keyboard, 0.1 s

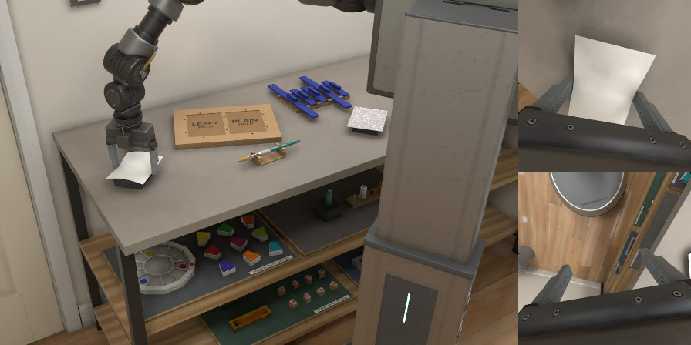R 497 715 1315, 0 100 0, -88 0 48, 110. L -318 826 1293, 0 100 0, 97 0 -24, 97. Base. Camera 1661, 0 55 84, 100 0 0

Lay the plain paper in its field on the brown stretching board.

L> d1 r8 x1
